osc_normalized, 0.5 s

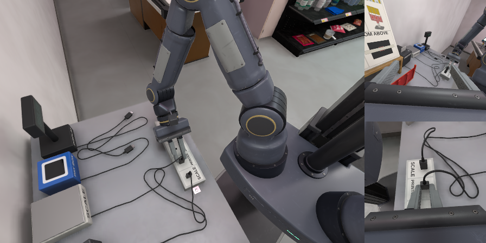R 239 -322 49, 25 68 -69, 94 -34 -1, 17. L 431 100 282, 13 -98 -16, -97 -15 17, 110. Base. Camera 451 -147 649, -44 -37 -82, -70 71 5

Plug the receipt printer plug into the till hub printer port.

[0.000, 0.000, 0.000, -0.001, 0.005, 0.001, 0.50, 0.000, 0.000, 0.000, 0.000, 0.000, 0.000, -1.00, 0.000, 0.000, 0.000]
